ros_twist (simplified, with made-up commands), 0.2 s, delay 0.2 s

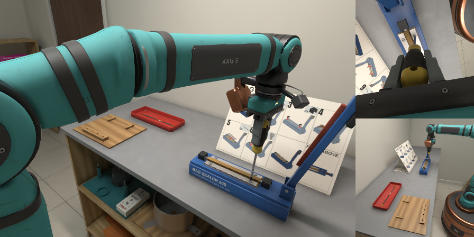R 530 -309 222, 0 0 -100, -90 43 0, 33. Base. Camera -42 -281 518, 85 32 -42, 36 -93 2

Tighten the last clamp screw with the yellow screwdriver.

twist: {linear: {x: 0.000, y: 0.001, z: -0.003}, angular: {x: 0.00, y: 0.01, z: -1.73}}
gripper: {position: 0.023}
cmd_vel: {linear: {x: 0.000, y: 0.000}, angular: {z: 0.00}}
